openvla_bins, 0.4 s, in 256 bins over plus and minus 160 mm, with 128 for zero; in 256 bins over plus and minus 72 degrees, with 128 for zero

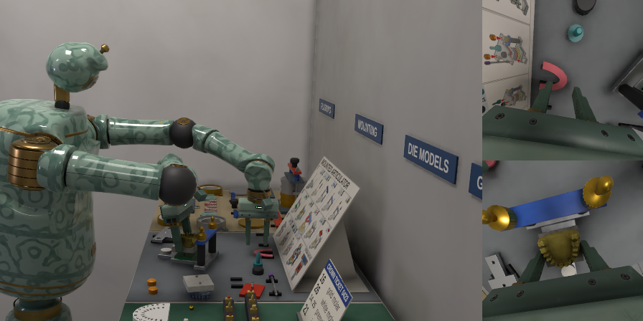R -159 230 1560, 16 98 13, -25 17 -95, 66. L 45 230 1615, -4 98 20, -100 -3 -3, 38. Base. Camera 1426, 3 -98 -19

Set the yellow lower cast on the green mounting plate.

128 130 129 128 128 128 133 128 128 128 128 128 128 89 128 128 128
